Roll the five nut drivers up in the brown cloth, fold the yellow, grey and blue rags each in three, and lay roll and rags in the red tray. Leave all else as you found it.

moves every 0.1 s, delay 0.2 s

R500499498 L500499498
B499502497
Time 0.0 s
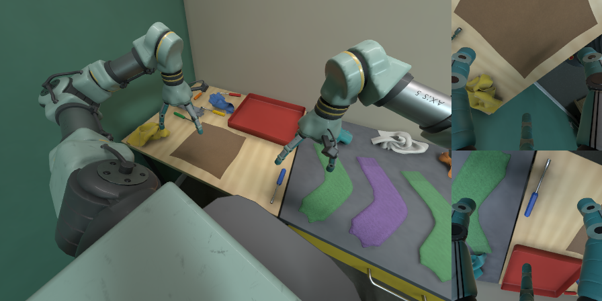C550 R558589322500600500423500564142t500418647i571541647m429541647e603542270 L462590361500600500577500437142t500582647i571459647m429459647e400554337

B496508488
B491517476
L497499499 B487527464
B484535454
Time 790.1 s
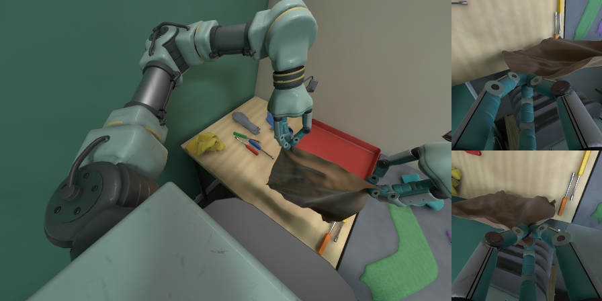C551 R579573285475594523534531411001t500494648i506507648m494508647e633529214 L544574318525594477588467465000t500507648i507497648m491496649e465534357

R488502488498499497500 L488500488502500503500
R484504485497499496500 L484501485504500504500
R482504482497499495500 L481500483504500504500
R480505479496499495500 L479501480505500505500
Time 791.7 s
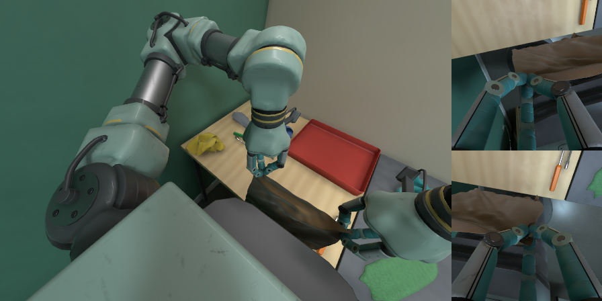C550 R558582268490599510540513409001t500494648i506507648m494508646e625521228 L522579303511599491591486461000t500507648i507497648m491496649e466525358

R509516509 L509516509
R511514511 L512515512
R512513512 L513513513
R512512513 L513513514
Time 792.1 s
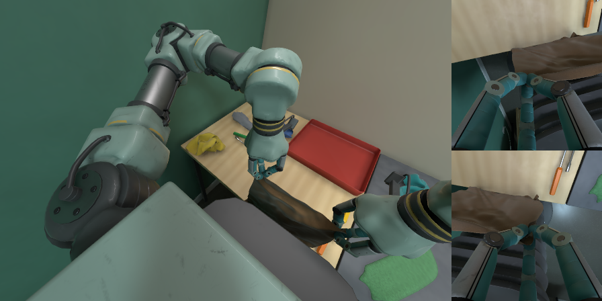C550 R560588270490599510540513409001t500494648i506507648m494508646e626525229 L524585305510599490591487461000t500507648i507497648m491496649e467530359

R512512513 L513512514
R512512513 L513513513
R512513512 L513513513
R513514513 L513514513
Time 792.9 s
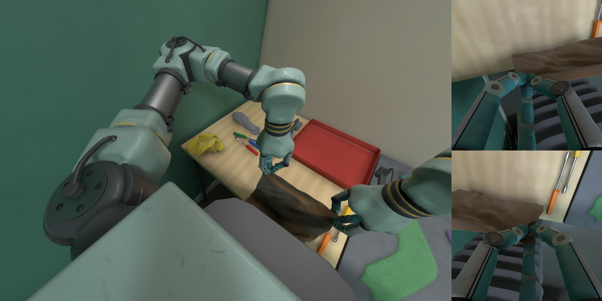C551 R573602278490599509541513410001t500494648i506507648m494508646e631536227 L536600313510599491591487461000t500507648i507497648m491496649e471540357

R514518515500499499500 L515518515
R514518515 L514518515501500500500
R514518515500499499500 L515518515501501500500
R515517515500499499500 L515518516
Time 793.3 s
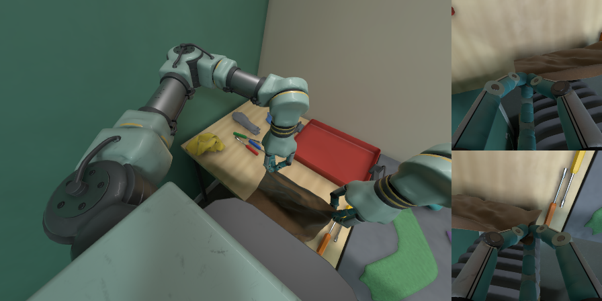C551 R578608284490599509543512410001t500494648i506507648m494508646e631540228 L542607319509599491591488461000t500507648i507497648m491496649e474543357

R515517515 L515518515501501500500
R514517515500499499500 L515518515
R514518515500499499500 L515519515501500500500
R514518515499498499500 L514518516501500501500
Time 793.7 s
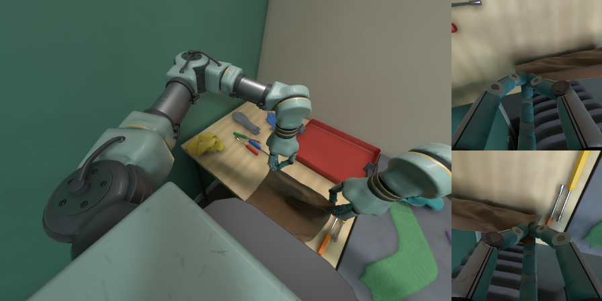C551 R584615289491599508544511411001t500494648i506507648m494508646e631544230 L547614325508599492591489460000t500507648i507497648m491496649e478547357

R514518515 L514518515
R514517515500499499500 L515518515501501500500
R514517515500499499500 L515518515501501500500
R514518515 L515518515502501500500
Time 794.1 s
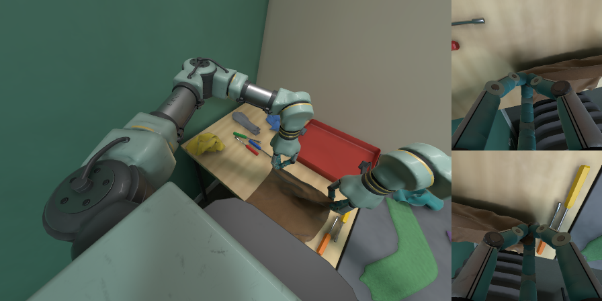C551 R589622295492599507546510412001t500494648i506507648m494508646e630548233 L553621331507599492591490459000t500507648i507497648m491496649e482551356

R515517515500499499500 L514518515
R514517514500499498500 L514517515502501500500
R513515513499498498500 L513517514501501501500
R511514512499498498500 L512515512502501502500
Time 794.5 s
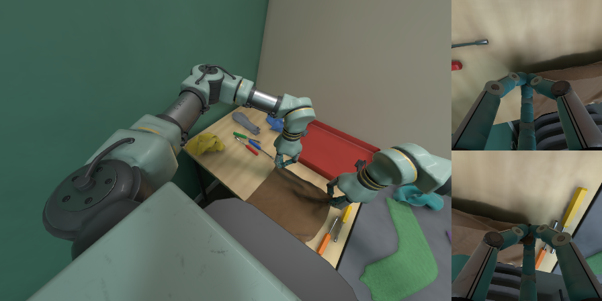C551 R594629301492600506547509412001t500494648i506507648m494508646e629552236 L558628337507600494590491458000t500507648i507497648m491496649e486555355

R510513511499498498500 L511514511502501502500
R509513511498498497500 L511513511503502502500
R509512510498498496500 L510513510503503502500
R508511510498497496500 L509512509504503502500
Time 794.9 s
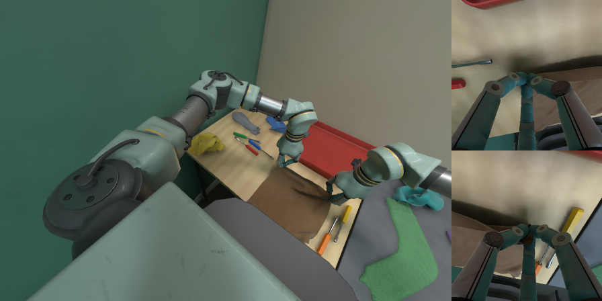C551 R599635306494600504549507413001t500494648i506507648m494508646e627554240 L563634342505600495590494457000t500507648i507497648m491496649e492558353

R508509508498498497500 L508511508503502502500
R506507506498498498500 L507508506503501502500
R504504504499499498500 L504505504502501502500
R501502502 L502502502
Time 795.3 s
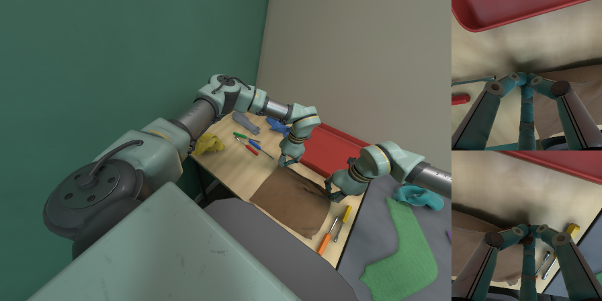C551 R602640310498600502552502414001t500494648i506507648m494508646e624556245 L567639346502600499589498454000t500507648i507497648m491496649e498560350

hold
hold
hold
hold
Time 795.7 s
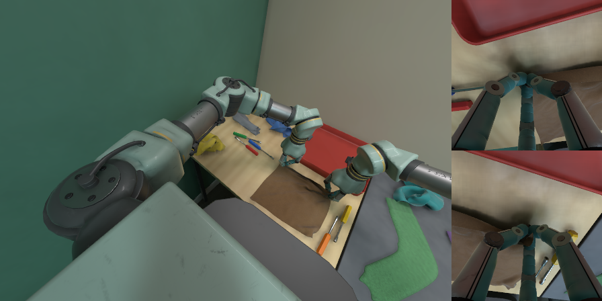C551 R603641311500600501553500415001t500494648i506507648m494508646e622557247 L568641347500600500588500453000t500507648i507497648m491496649e500560349

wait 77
R500500499 L500500500
R501501500 L502501502
R502502500 L504502504
R502502501 L504502505
R502503501 L504503504
R501503501 L504503504
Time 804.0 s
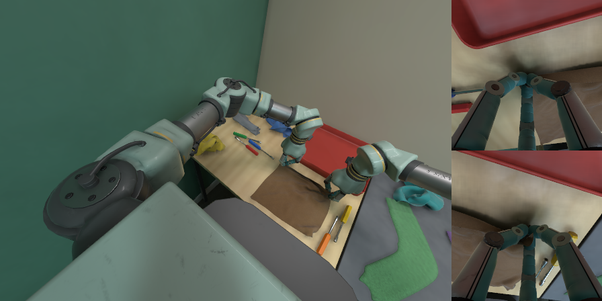C551 R604642311500600501553500415001t500494648i506507648m494508646e622557247 L569641348500600500588500453000t500507648i507497648m491496649e501561349

R501502500 L504502504
R501503500 L503502504
L502501503
L501500501
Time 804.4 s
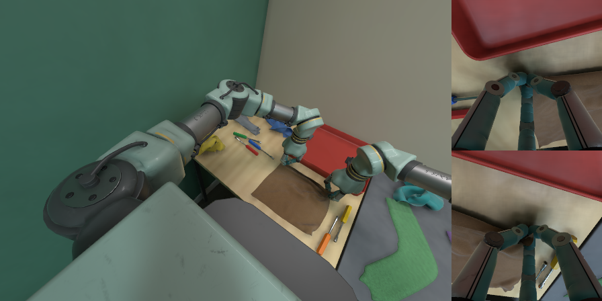C551 R605643312500600501553500415001t500494648i505507648m494508646e622558248 L571643350500600500588500453000t500507648i507497648m491496649e503562348

R500500499
hold
hold
hold
hold
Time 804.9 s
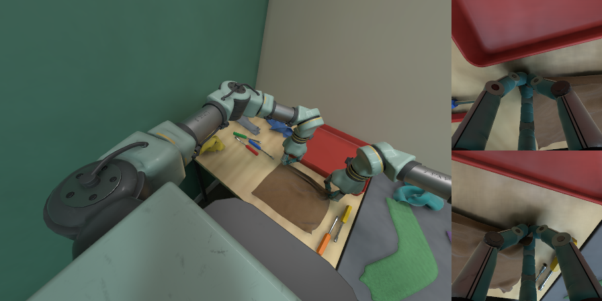C551 R605644312500600501553500415001t500494648i505507647m494508646e622559248 L571643351500600500588500453000t500507648i507497648m491496649e504562347

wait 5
Rt500514493i488489491
Rt500506495i494493494m505493495 Lt500495496i491504493m512506492
Rt500491498i507500498m493500499 Lt500509498i505496497m497498496
Rt500482498i516505499m485505500 Lt500518499i514490498m487492497
Rt500481499i518507500m483507501 Lt500518500i516489500m485491499
Rt500487500m488506501 Lt500513501
Ri506503501 Lt500505500i506496500m494496500
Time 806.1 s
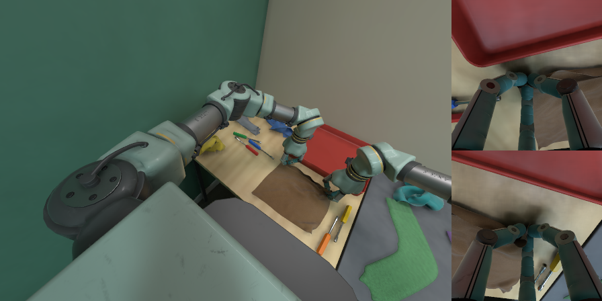C551 R605644312500600501553500415010t500486646i510507645m489507645e622559248 L571643351500600500588500453009t500514646i510495646m489494646e504562347

Li502499500m499499500
hold
Rt500502500i497498499m503498499
Rt500505499i493496497m507496498
Rt500507498i491495496m509495497
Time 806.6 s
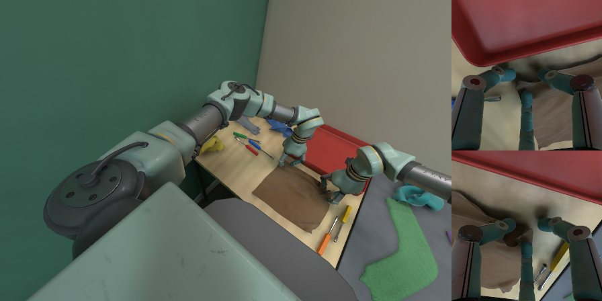C551 R605644312500600501553500415036t500474646i523513647m477513646e622559248 L571643351500600500588500453036t500526646i523487646m477487646e504562347

Rt500499501i502501501m498501501
hold
hold
Ri503502501
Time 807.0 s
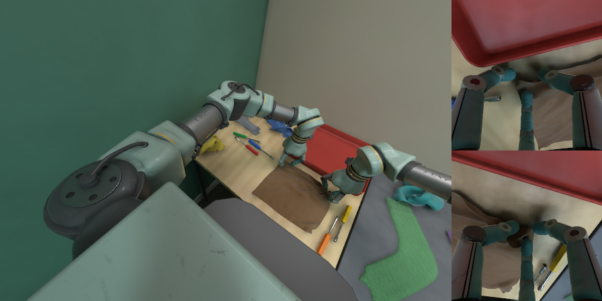C551 R605644312500600501553500415023t500479645i516509644m484510644e622559248 L571643351500600500588500453036t500526646i523487647m478487646e504562347

Rt500499500
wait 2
R499494499 L499494500
R500490499 L498490501
R501485499 L498485502
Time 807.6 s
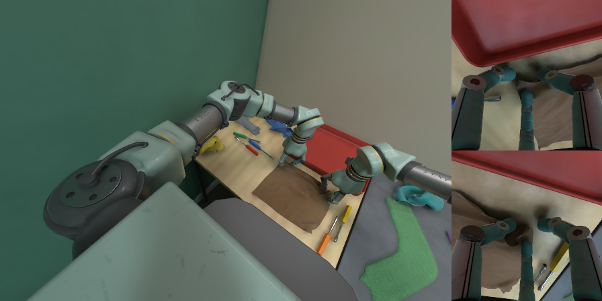C551 R605644312500600501553500415035t500474647i522513647m478513646e622559248 L571643351500600500588500453036t500526646i523487647m478487646e504562347

R502483498 L498484501
R502483497 L497484502500499499500
R502483496500499501500 L495484504500497499500
R502483493501498502500 L490483507501492498500
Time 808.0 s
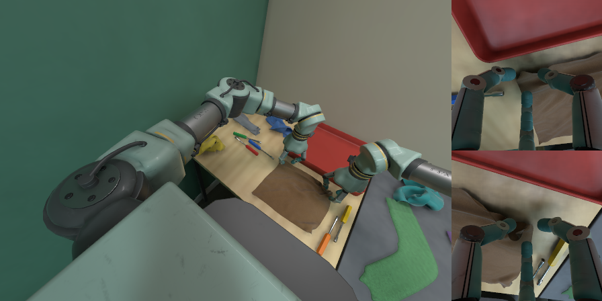C551 R606640312500600501553500415035t500474647i522513647m478513646e623556247 L571640352500600500588500453036t500526646i523487647m478487646e503560348

R502481490502497502500 L485483509502488497500
R503481485503496503500 L480482512502484496500
R503480483504496503500 L477482513502482496500
R504480481504496504500 L476482514503481496500
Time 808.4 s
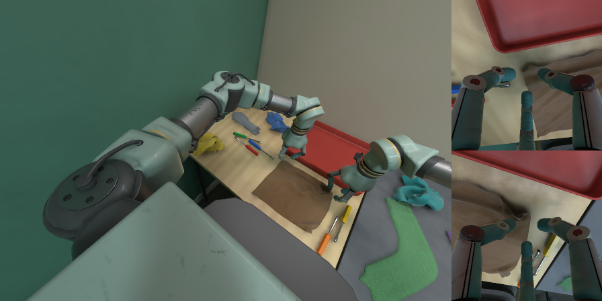C551 R607634310498600502554502416035t500474647i522513647m478513646e625552244 L568634354502600501592499460036t500526646i523487647m478487646e498556350

R504481481504496504500 L476482513503480496500
R504481482503495504500 L477483514503481496500
R503483484503495503500 L479484513502482496500
R502486487502497502500 L483488510502486497500
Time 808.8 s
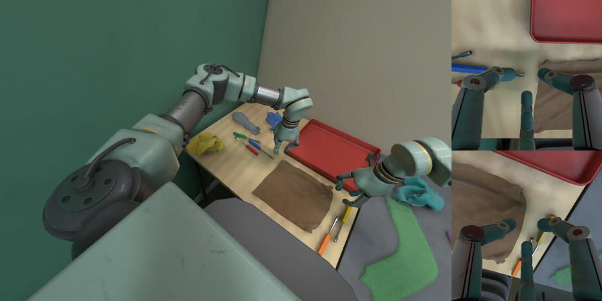C551 R608627304494600506558509419035t500474647i522513647m478513646e630549234 L561628359507600506598495482036t500526646i523487647m478487646e488553354

R501490491502498502500 L487490506501490498500
R500494495 L493494503501495499500
hold
hold
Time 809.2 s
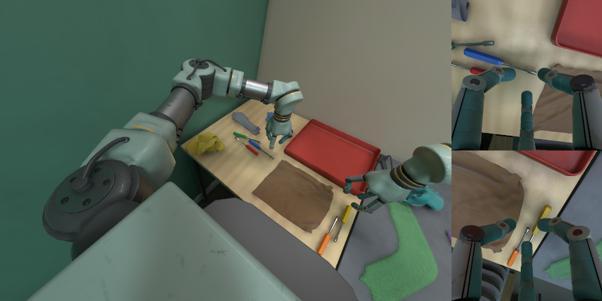C551 R609622299490599509561513422035t500474647i522513647m478513646e632547227 L554624364509599510600491501036t500526646i523487647m478487646e479551356

hold
hold
R500500497t500501500i499499500m501499500 L496500500500497499500t500498500i498501500m502501500
R501502495501499500500m500499500 L493502502500494498500t500497499i496502498m504502498
R503505493502498501500 L489505504499490496500t500498500i498501500m501501500
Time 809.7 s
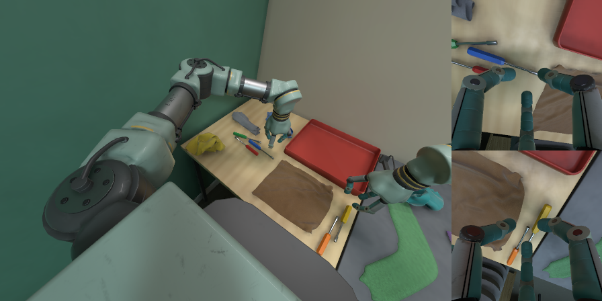C551 R609622299490599510562514423035t500474647i522513647m478513646e632547226 L554623364509599510599490503036t500526646i523487647m478487646e478551356

R504508491503496502500 L486507506499487495500t500498499i496502499m503502499
R505509489503496503500 L483509508499483494500t500500501i501500501m499499501
R505511488504496503500m500501500 L482509509500482494500t500498499i497502499m503502499
R505511488504496502500 L481510509500481494500t500501501i502499501m499499501
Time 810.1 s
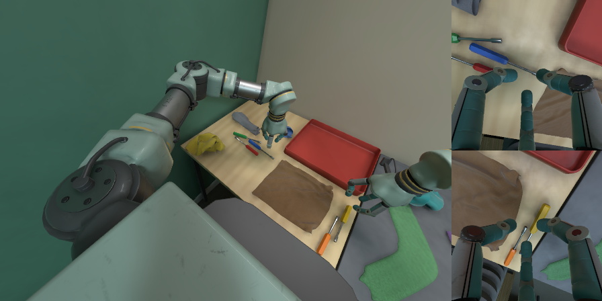C551 R610624297488599511563516424033t500475647i521512647m478512646e633548224 L551625366512599511598487513031t500524646i520488646m480489646e474553357

R506511488504496502500 L481510509500481494500
R506511488503495502500 L481510509499481493500t500501501i502499501
R506511488504496503500 L481510509499481493500
R505511488504496503500 L481510509499482494500
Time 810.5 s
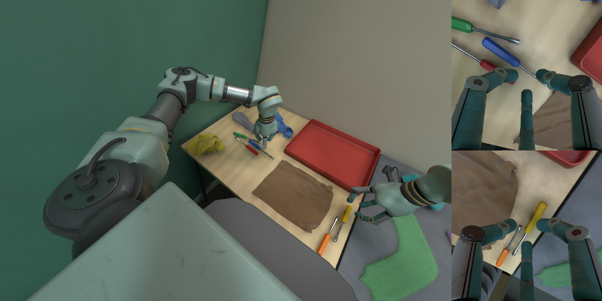C551 R613628293485598515567522429034t500475647i521512647m478513646e635552217 L544629369517598514591479536031t500524646i520489646m480489646e465558358

R505511489504496502500 L482510508500483494500
R503511492502497502500 L487511507500486495500
R501513495502498501500 L491512506500490496500
R499513498501499501500 L497513505500494498500
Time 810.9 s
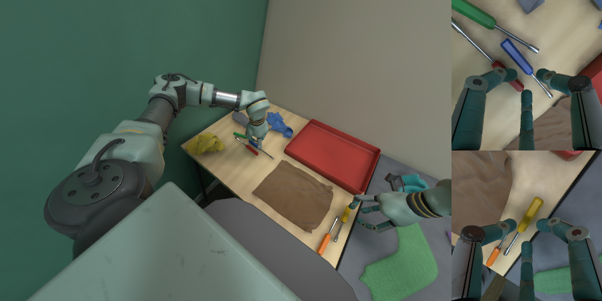C551 R615632290480596519569527433034t500475647i521512647m478513646e636556211 L538633373521596517579473555032t500524647i521488647m480488647e457562357

R498514500 L499514503
R497513502 L502513502500499500500
R496514502 L503513502
R496512502 L503512502
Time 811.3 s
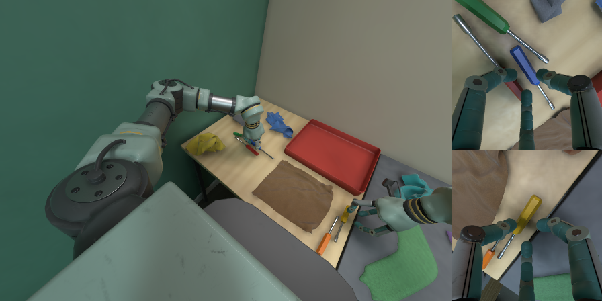C551 R615638289479596520570529435034t500475647i521512647m478513646e636559210 L536638375522596519572471563032t500524647i521488647m480488647e454566357

R496510501 L502510501
R497506501 L501506500
hold
hold
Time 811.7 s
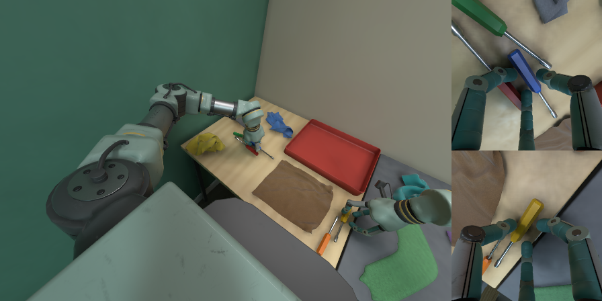C551 R614642290479596520570529435034t500475647i521512647m478513646e636562212 L537643376522596519572471563032t500524647i521488647m480488647e456569356

hold
Ri501501500
Rt500504500i496498500m503498500 Lt500496500i496502500m504502500
Rt500505500m504498500 Lt500495500
Rt500505500m504498500 Lt500495500i496502500m504502500
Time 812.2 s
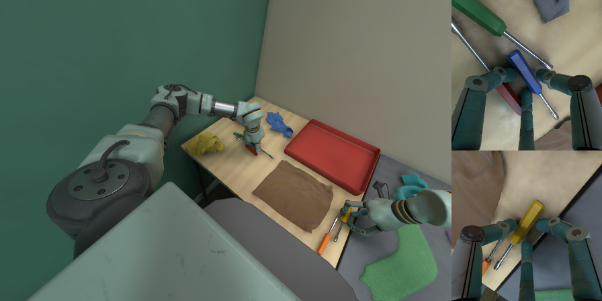C551 R614643290479596520570529435033t500475647i521512647m478513646e636563213 L538644376522596519572471563031t500524647i521488647m480488647e456569356

Rt500505500i495497500m504498500 Lt500495500i495503500m504503500
Rt500503500m504497500 Lt500500499m505503500
Rt500500499i495497500m504497500 Li495503500
Rt500499499i494496499m504497500 Lt500500499i494504499m506504499
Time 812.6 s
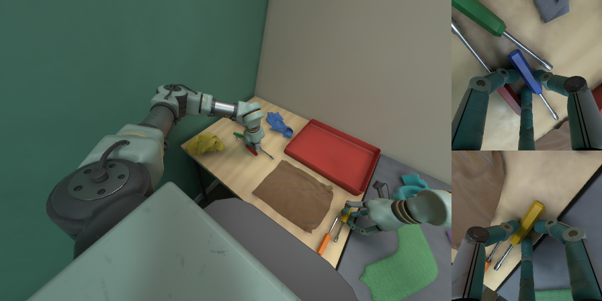C551 R614643290479596520570529435024t500480647i517510647m482511646e635563212 L538644376522596519572471563023t500520647i517490647m483490647e456569356

R500499499i494496499m505497500 Li495503499m506504499
Ri495496499m505497500 Lt500500501i495503499
Ri495497500m505497500 Lt500499500i495503500m505503500
Ri495497500m505497500 Lm505503500
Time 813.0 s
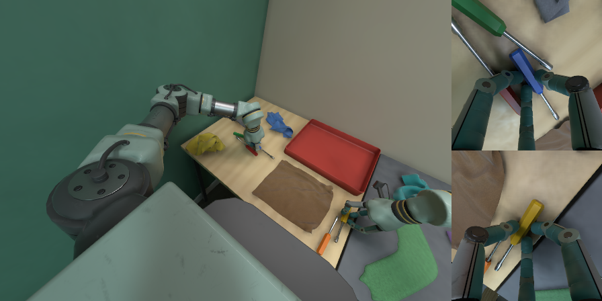C551 R614643290479596520570529435018t500479647i512508647m486508647e636563213 L538643376522596519572471563017t500521647i512493647m488493647e456569356

Rt500501500i495497500m506496500 Lt500499499i495503500m505504500
Ri494496499m506496499 Lt500497499i496503499m504503499
Ri497498498m503498498 Lt500492497i493505495m507505495
Rt500507497i492495494m508495494 Lt500487495i488508491m513508490
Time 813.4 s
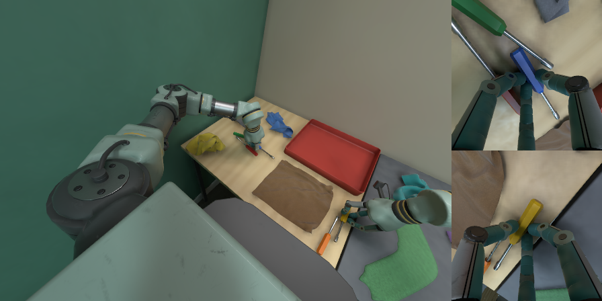C551 R614643290479596520570529435012t500478647i508506648m491506648e636563213 L538643376522596519572471563012t500522647i508495648m492495648e456569356

Rt500512494i487492490m513492490 Lt500484493i484510488m516510487
Rt500515493i484490488m516490488
Rt500514494m515490489 Li485510489m515510489
Ri485490489
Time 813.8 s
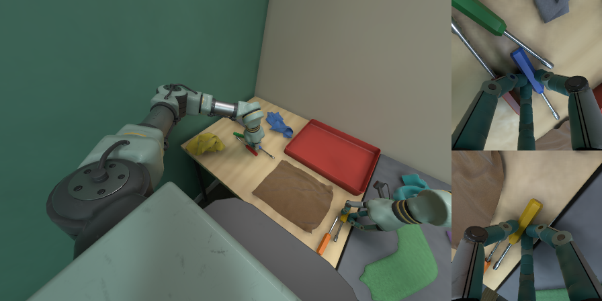C551 R614643290479596520570529435008t500479646i506504646m494504646e636563212 L538643376522596519572471563008t500521647i506495646m494495646e456569356

hold
hold
hold
R499494499 L499495499
R499489499 L499490498
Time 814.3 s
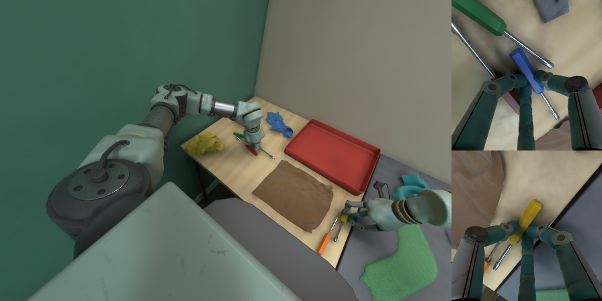C551 R614643290479596520570529435007t500480646i505505646m494505646e635563212 L538643376522596519572471563007t500520646i506495646m495495646e456569356

R499484499 L499485497
R499482499500501500500e501489501 L500483495
R499483498500504500500e501490500 L503485489500499500500
R498485498500508500500e501492498 L507488482
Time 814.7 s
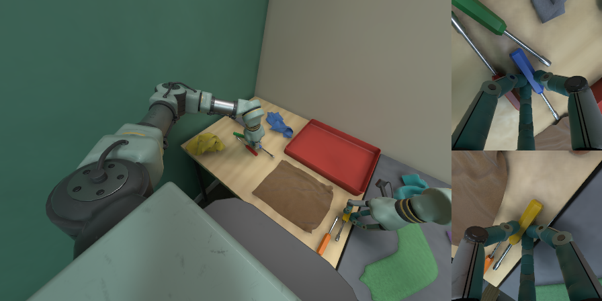C551 R614640290479596520570529435007t500480646i505505646m494505646e636561212 L537640375522596519572471563007t500519646i506495646m495495646e456568356

R498489497500513500500e501496495 L513492472500498500500
R497491498500517500500 L518495465500498500500
R497492497500520500500 L521497460500497500500
R496492497500521500500 L523497457500497500500
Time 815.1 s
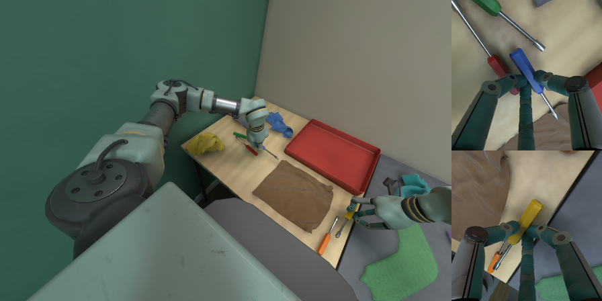C551 R613635290481596522563529428007t500480646i505505646m494505646e636558210 L541637369522596520571471564007t500519646i506495646m495495646e458566357

R496492496500522500500 L523497456500497500500
R495492497500522500500 L523497455500497500500
R495492497501522500500 L522497455500497500500
R495492497501522500500 L522497456500497500500
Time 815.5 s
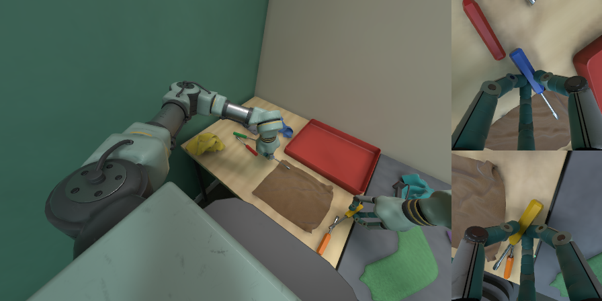C551 R612633289487596526541529414007t500480646i505505646m494505646e637557208 L549636354521596521568471567007t500519646i506495646m495495646e467567357

R496493496500521500500 L522497457500497500500
R496493497500521500500 L521497459500497500500
R496493497500519500500 L518498465
R495494497500519500500 L514499473500498500500
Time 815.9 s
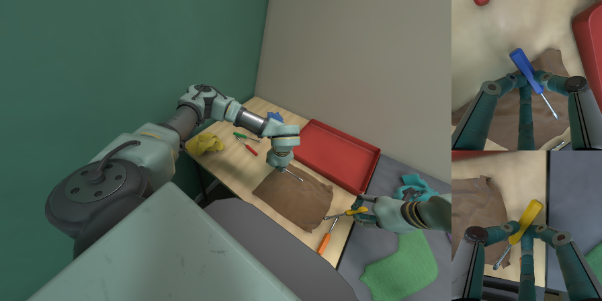C551 R611630288495596529517529406007t500480646i505505646m494505646e637557206 L557636338520596521566471569007t500519646i506495646m495495646e480568355

R494495496500519500500 L510501480
R493496496500520500500 L508503484
R493497495500521500500 L508503487
R493497495500522500500 L508503488
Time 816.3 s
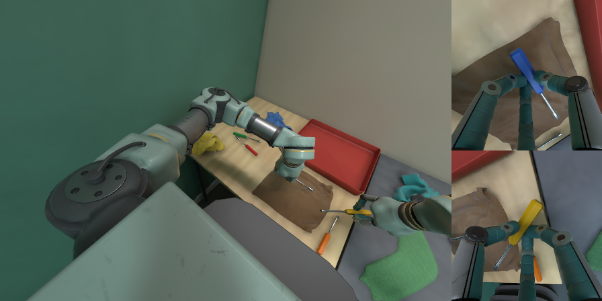C550 R610629287502596530494530405007t500480646i505505646m494505646e636558207 L562636329519596522564471571007t500519646i506495646m495495646e490569352

R493497494500522500500e499499509 L507503488
R493497495500522500500 L506504488
R493497496500520500500 L505504490
R494497497499518500500 L504505493
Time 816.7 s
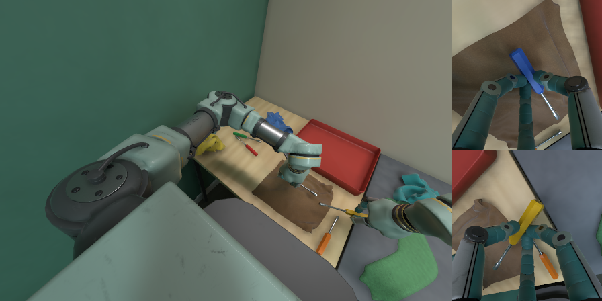C550 R608628285510596528468529410007t500480646i505505646m494505646e636558208 L566637325519596522564471571007t500519646i506495646m495495646e495571350

R494498498499516500500 L502506496e506501497
R495498499500515499500 L500508498e503499499
R494499500500514499500 L499508500e503498499
R495498500500513500500 L498507500e500500500
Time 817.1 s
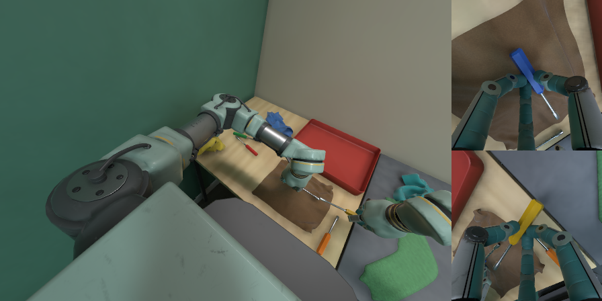C550 R607628284515596524448529419007t500480646i505505646m494505646e636558212 L567640322519596522564471571007t500519646i506495646m495495646e498572348

R496499500500509500500 L499504499e502500499
hold
R498499499 L499500499
hold
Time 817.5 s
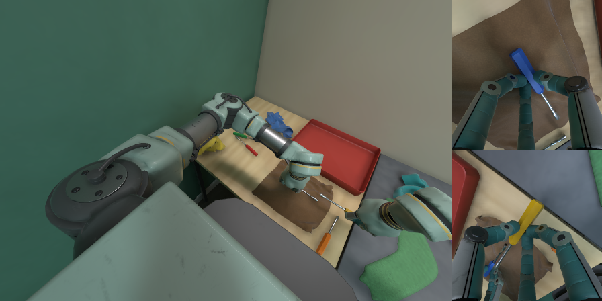C551 R606628284519596522438529428007t500480646i505505646m494505646e635559215 L567643322519596522564471571007t500519646i506495646m495495646e499572348

hold
hold
L499498500
hold
R499498500 L499497501
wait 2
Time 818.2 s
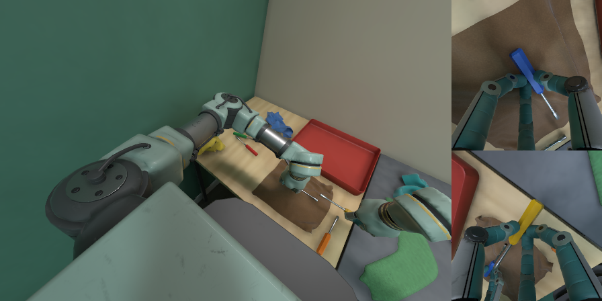C551 R606628284519596522438529428007t500480646i505505646m494505646e635559215 L567643322519596522564471571007t500519646i506495646m495495646e499571348

R498499500
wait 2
Lt500488495i488509491m512509491
R499498500 Lt500495498i499503496m502503496
Lt500502500i511496500m489496500
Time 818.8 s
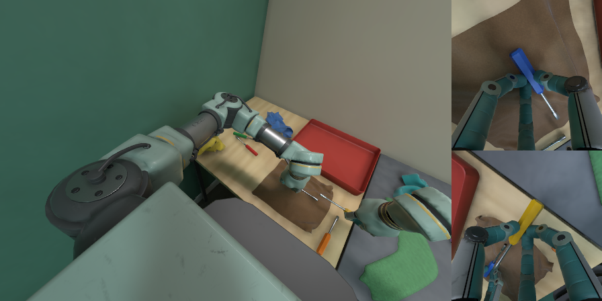C550 R605628284519596522438530428007t500480646i505505646m494505646e635559216 L567643323519596522564471571007t500519646i506495646m495495646e499571348

Lt500504500i515494500m485494500
Lt500505500i515494501m485494501
hold
Lt500501501i503498501m496498501
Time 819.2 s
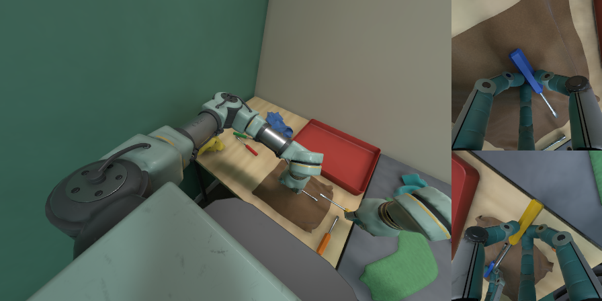C550 R605628284519596522438529428007t500480646i505505646m494505646e635559216 L567643323519596522564471571018t500521646i513492646m488492646e499571348

hold
Lt500499500
Lm501500500
hold
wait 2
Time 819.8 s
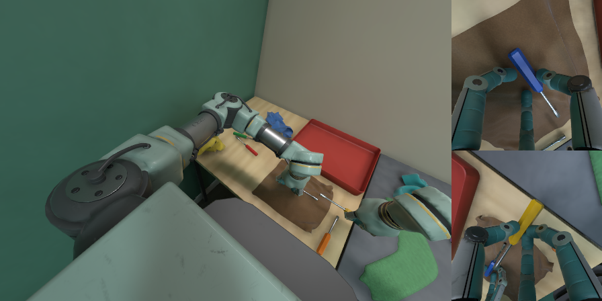C550 R605628284519596522438530428007t500480646i505505646m494505646e635559216 L567642323519596522564471571032t500524646i521488647m479487647e499571348

hold
L498495499
L497489498
L496484498
R497499500 L494482499
R495500502 L491483503
R491501505 L487484509
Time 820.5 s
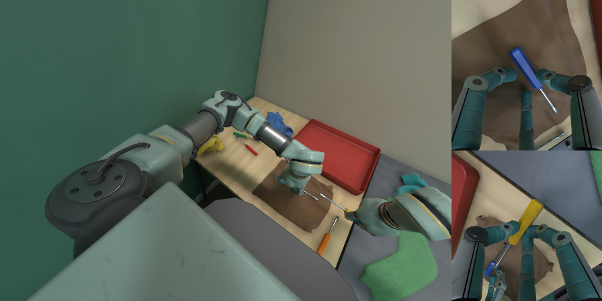C551 R605628284519596522438529428007t500480646i505505646m494505646e635559216 L567640322520596522564471571032t500524646i521488647m479487647e499569348

R485502509500501500500 L481488519
R480503513 L475490529
R476504516500501500500 L470493535
R475505518500501500500 L467492538
